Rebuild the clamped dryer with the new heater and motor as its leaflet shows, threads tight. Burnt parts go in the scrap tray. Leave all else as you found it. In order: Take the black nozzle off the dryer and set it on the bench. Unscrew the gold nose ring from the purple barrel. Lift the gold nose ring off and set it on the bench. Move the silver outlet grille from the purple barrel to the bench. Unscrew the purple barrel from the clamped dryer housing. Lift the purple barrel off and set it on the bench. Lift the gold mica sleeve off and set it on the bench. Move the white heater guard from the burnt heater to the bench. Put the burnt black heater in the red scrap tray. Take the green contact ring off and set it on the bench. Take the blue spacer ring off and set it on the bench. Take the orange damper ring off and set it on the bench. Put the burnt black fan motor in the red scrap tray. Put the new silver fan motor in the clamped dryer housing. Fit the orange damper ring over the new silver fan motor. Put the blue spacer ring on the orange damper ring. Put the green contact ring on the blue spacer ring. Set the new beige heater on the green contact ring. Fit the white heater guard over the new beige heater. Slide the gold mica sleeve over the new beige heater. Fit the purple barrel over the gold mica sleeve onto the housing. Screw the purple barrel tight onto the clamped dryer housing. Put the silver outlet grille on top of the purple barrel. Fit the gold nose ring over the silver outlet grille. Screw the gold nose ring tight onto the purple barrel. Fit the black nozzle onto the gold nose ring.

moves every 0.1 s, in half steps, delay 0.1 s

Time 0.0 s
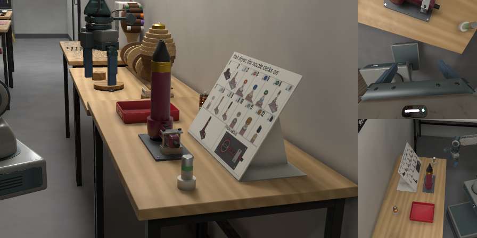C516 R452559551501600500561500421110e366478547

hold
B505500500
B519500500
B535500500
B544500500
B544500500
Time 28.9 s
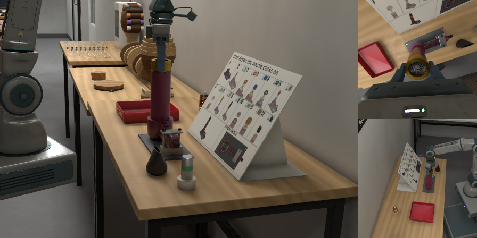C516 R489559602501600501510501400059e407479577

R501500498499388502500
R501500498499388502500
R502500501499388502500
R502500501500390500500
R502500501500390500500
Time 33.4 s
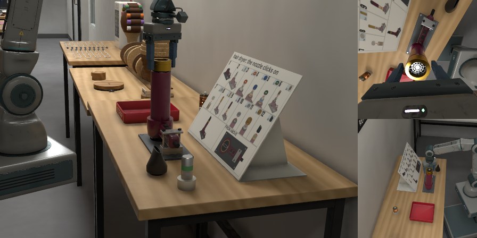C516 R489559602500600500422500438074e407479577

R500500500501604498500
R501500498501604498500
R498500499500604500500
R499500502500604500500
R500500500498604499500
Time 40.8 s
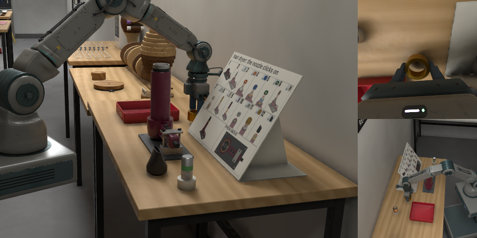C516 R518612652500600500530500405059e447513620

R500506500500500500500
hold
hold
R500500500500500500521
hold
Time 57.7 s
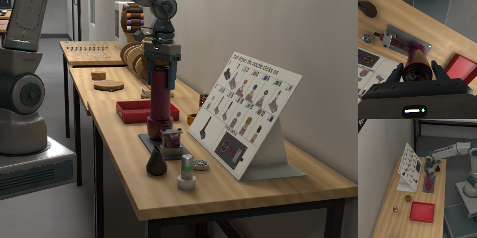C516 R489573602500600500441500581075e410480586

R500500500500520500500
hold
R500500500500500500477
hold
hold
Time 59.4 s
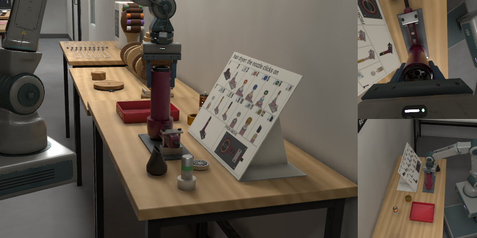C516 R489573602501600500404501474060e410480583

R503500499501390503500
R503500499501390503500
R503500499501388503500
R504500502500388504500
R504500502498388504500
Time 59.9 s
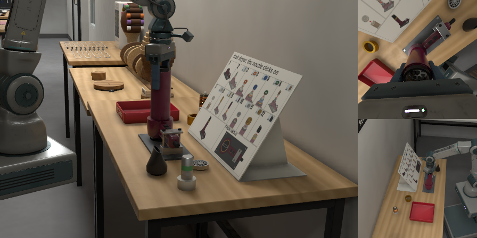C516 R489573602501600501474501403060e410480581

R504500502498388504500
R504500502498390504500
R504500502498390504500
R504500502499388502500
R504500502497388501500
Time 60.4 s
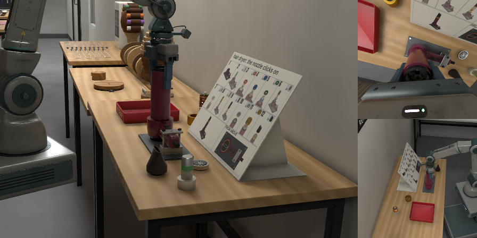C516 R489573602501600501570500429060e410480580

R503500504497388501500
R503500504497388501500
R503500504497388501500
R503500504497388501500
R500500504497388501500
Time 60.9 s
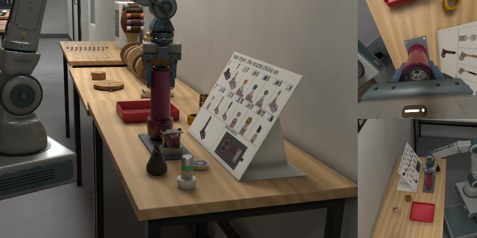C516 R489573602500600501597499525060e411480579

R500500504498388499500
R500500504498388499500
R498500504498388499500
R498500504498396499500
R499500502500434500500
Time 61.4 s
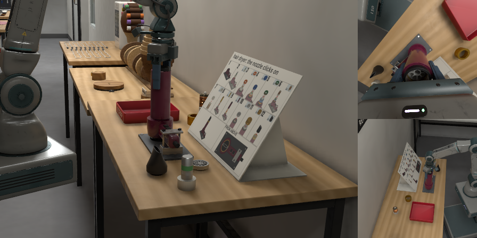C516 R489573602500600501527499596060e412480578

hold
hold
hold
R499502502498500499515
hold
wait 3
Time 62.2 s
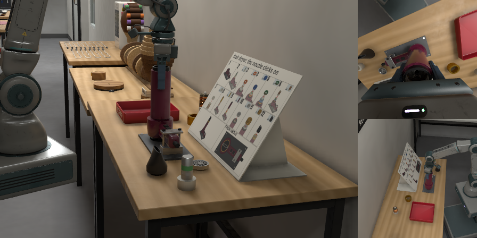C516 R489573602500600501498499600060e412480578

hold
R500500500500524500500
R500498500500566500500
R500498500500594500500
R500500500498602499500
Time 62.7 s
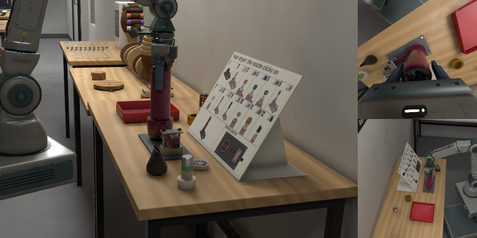C516 R489573602500600500520500598075e412480578

R500500500498604499500
R500500500500604500500
R498500499500604500500
R500500500500604500500
R500500500498604499500
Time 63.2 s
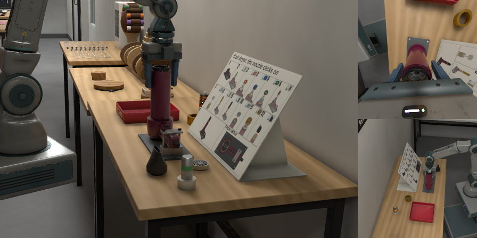C516 R489573602500600500592500539075e411480579

R501500498498604499500
R500500500500604500500
R500500500500604500500
R500500500500604500500
R500500500498604499500
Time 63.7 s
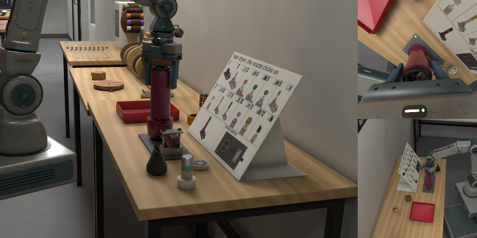C516 R489573602500600500584500446075e411480580

R500500500498604499500
R500500500500604500500e495500509
R500500500501604498500
R499500502500604500500
R500500500500604500500
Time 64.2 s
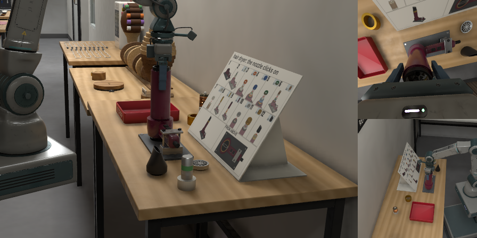C516 R489573602500600500492500400075e411480582

R500500500500604500500
R500500500498604499500
R500500500498602499500
R500500500500602500500
R498500499500604500500
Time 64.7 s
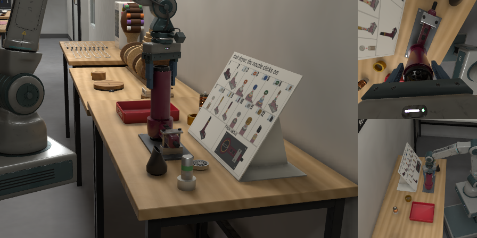C516 R489573602500600500419500442075e410480583

R500500500500604500500
R500500500498604499500
R500500500498604499500
R500500500501604498500
R501500498501604498500
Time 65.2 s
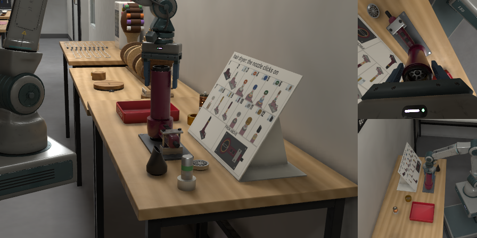C516 R489573602500600500406500534075e410480584

R500498500500604500500
R500500500498580499500
R500500500498538499500
R500500500500510500500
hold
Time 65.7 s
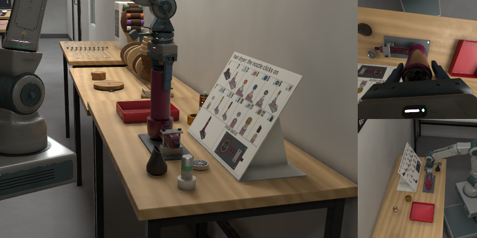C516 R489573602500600500455500589075e410480585

R500500500500500500477
hold
hold
hold
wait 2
R499500502500454500500
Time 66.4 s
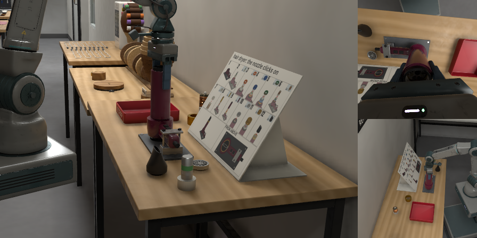C516 R489573602500600500456500590059e410480585

R500500500500406500500
R500500500502388501500
R500500500502388501500
R500500500502390501500
R500500500501390503500
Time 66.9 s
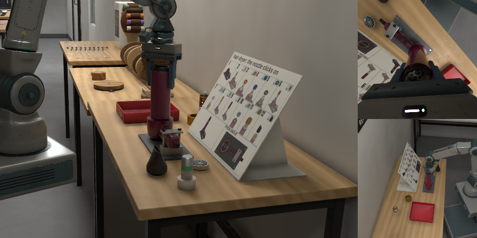C516 R489573602501600500406501535059e410480583

R500500500501388503500
R500500500501388503500
R500500500501388503500
R502500501499388502500
R502500501499390502500
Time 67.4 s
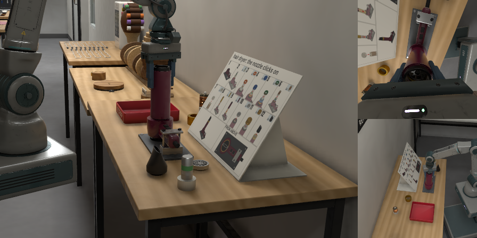C516 R489573602501600500423501437059e410480581

R502500501499390502500
R502500501499388502500
R502500501499388502500
R504500502499388502500
R504500502499388502500
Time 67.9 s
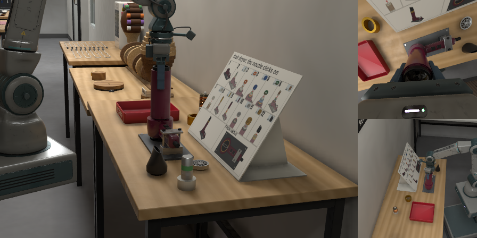C516 R489573602501600501515501401059e410480580

R504500502497388501500
R504500502497388501500
R504500502497388501500
R503500504497388501500
R503500504497390501500
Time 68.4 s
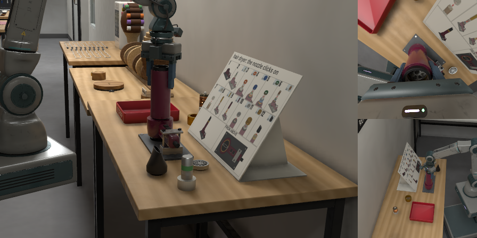C516 R489573602500600501593500464059e411480579

R501500503497390501500
R501500503498388499500
R501500503498388499500
R501500503498388499500
R501500503500388500500
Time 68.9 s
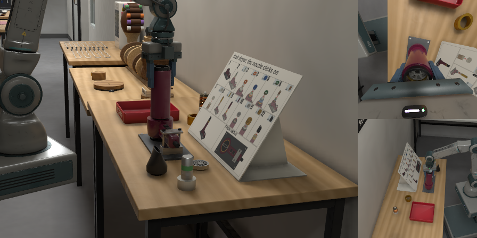C516 R489573602500600501579499562059e411480579

R501500503500388500500
R501500503500396500500
R499500502500434500500
hold
hold
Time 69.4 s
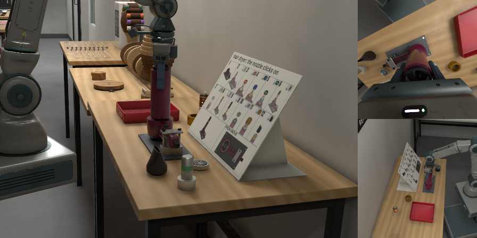C516 R489572602500600500499500600059e411480578

R499500502500500500500
hold
R499500502500500500515
hold
hold
hold
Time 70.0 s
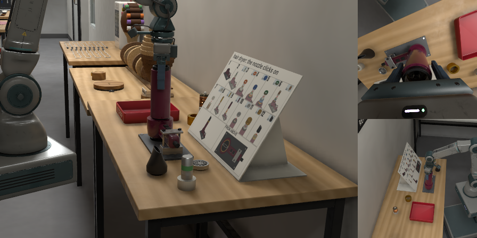C516 R489573602500600500498500600074e411480578

R500500500500508500500
R500500500500544500500
R500500500500582500500
R500500500498600499500
R500500500498604499500
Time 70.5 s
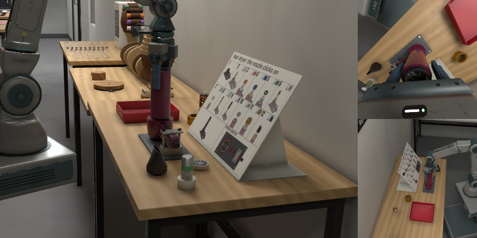C516 R489573602500600500547500588074e411480578

R500500500500604500500
R501500498500604500500
R500500500500604500500
R500500500500604500500
R500500500498604499500
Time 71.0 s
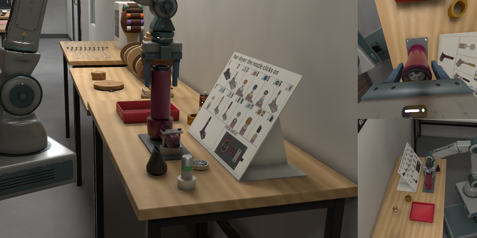C516 R489573602500600500598500520074e411480579

R500500500498604499500
R500500500500604500500e497500510
R500500500500604500500
R499500502500604500500
R500500500500604500500
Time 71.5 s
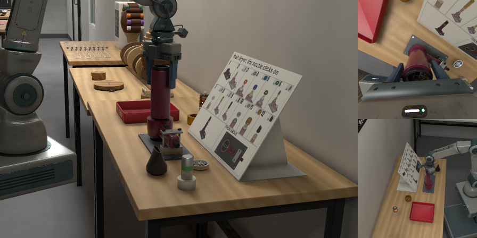C516 R489573602500600500565500424074e411480581

R500500500500604500500
R500500500498604499500
R500500500498604499500
R500500500500604500500
R500500500500604500500
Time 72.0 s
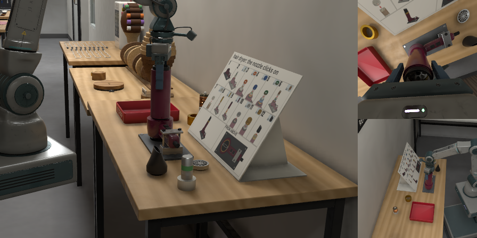C516 R489573602500600500483500402074e410480581

R500500500500604500500
R500500500500604500500
R500500500498602499500
R500500500498602499500
R500500500501604498500
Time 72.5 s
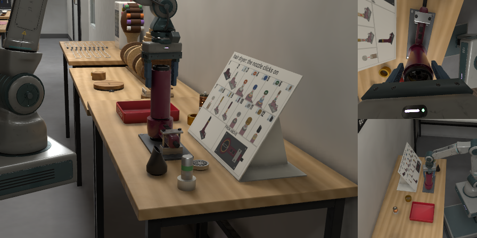C516 R489573602500600500409500459074e410480583

R501500498501604498500
R500500500500604500500
R500500500500604500500
R500500500498604499500
R498498499498604499500
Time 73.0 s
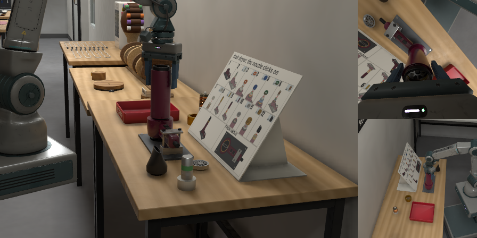C516 R489573602500600500415500552074e410480583

R499500502500596500500
R500500500500560500500
R500500500500522500500
hold
R501500498500500500477
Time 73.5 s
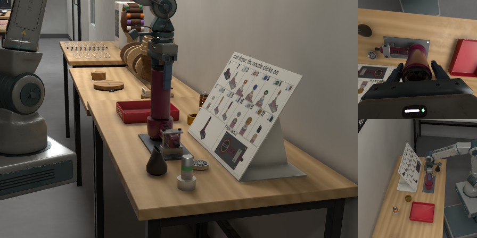C516 R489573602500600500456500590074e410480584

hold
hold
hold
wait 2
R499500502500456500500
R500500500500414500500
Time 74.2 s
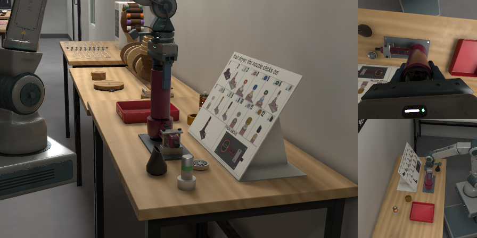C516 R489573602500600500453500588059e410480584

R500500500500398500500
R500500500500398500500
R500500500502396501500
R500500500502396501500
R500500500502396501500
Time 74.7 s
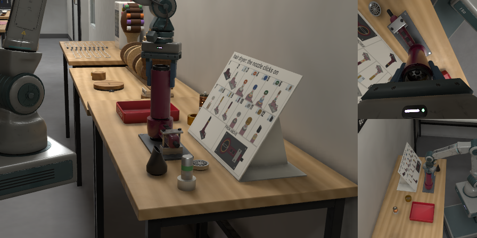C516 R489573602501600500401501512059e410480583

R500500500501396503500
R502500501501398503500
R502500501501398503500
R502500501501396503500
R502500501499396502500
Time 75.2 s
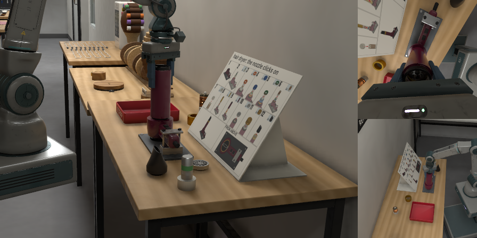C516 R489572602501600500441501419059e410480581

R502500501499396502500
R502500501499396502500
R502500501499396502500
R502500501499396502500
R504500502499398502500
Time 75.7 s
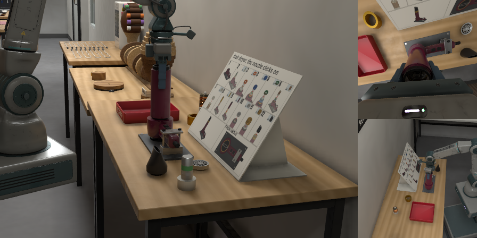C516 R489572602501600501524501403059e410480580

R504500502499398502500
R504500502499396502500
R504500502497396501500
R503500504497396501500
R501500503497396501500
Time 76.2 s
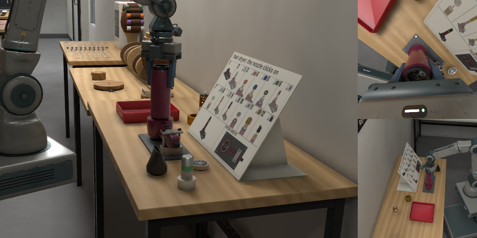C516 R489572602501600501594500465059e410480579

R501500503497396501500
R501498503497404501500
R501496503497440501500
R500494500500478500500
hold
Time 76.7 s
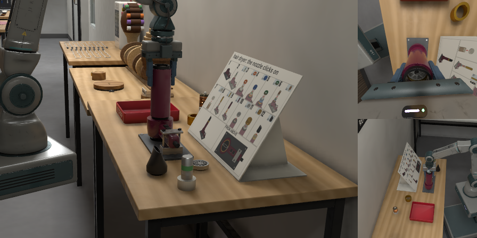C516 R489572602500600499592500538059e411480579

hold
hold
R500468500502508501500
R500436500500518500500
R501418498500528500500
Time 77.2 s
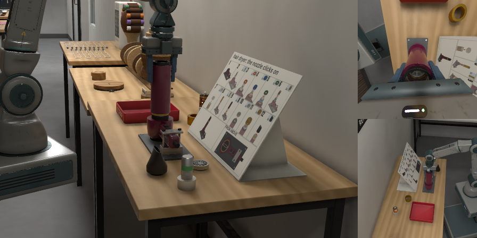C516 R489567602500600500594500535059e410479578

R502414501500534500500
R502412501500536500500
R500412500500536500500
R500412500500538500500
R499414502500536500500
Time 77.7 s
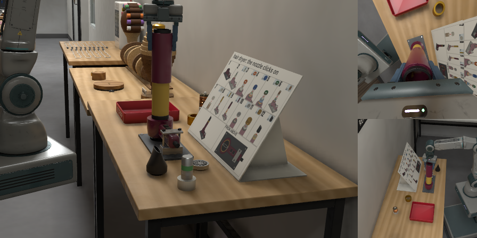C516 R489543602500600500600500504059e405478576

R495428518500534500500
R490448540500532500500
R483480561500534500500
R478508575500536500500
R478534575500536500500
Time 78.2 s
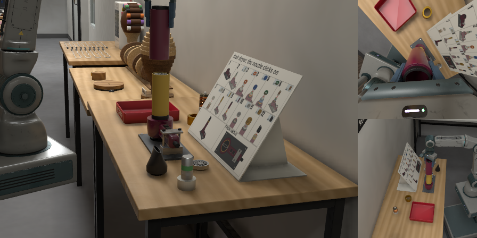C516 R486530612500600500596500471059e405479577

R480554567500538500500
R483568557500538500500
R486576547500538500500
R488580539501538498500
R490582531501538498500
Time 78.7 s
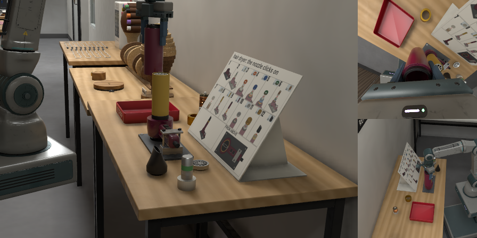C516 R481547628500600500580500439059e407479581

R491584525502538501500
R493588521502538501500
R494588515500536500500e514508528
R496588512500536500500
R497588510501538498500
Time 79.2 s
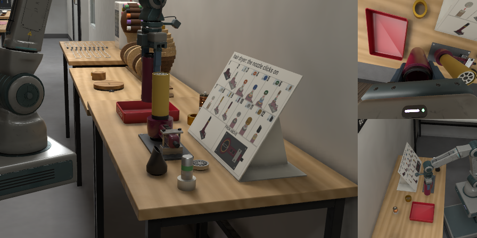C516 R479571634500600500554500416059e411481587

R497588505501536498500
R498576504500528500500
R499562502500520500500
R500540500500512500500
R501518498
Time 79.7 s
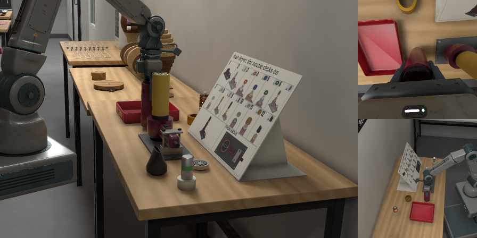C516 R479591635500600500529500404059e417484595

R501504498
hold
R500500500
hold
R500500500500500500521
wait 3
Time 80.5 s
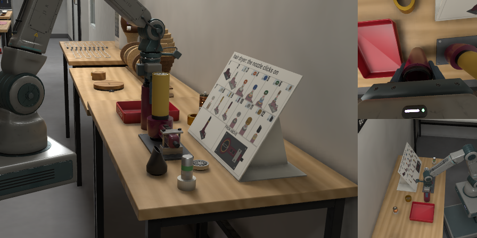C516 R479593635500600500528500404059e418485596

hold
hold
R500494500
R500470500
R500440500
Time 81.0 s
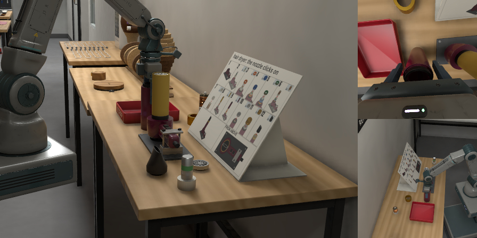C516 R479591635500600500528500404080e418484595

R500418500
R502410496500500500492
R505404482
R511404463
R519416440
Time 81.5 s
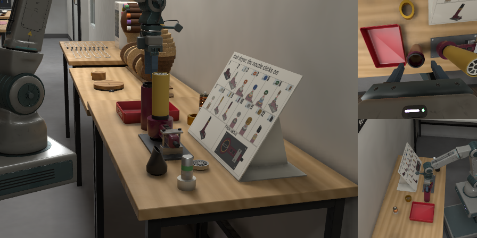C516 R480568633500600500528500404072e411481588

R525432420
R529454404
R529476400
R527506412
R521532432
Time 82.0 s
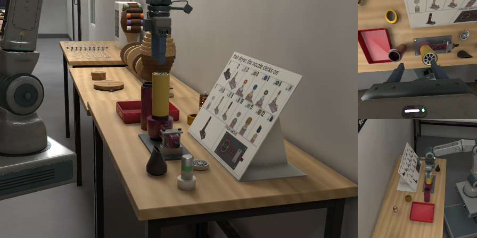C516 R487555609500600501528501404072e406479579

R512562461
R504582484
R501582498
R500568500
R500542500
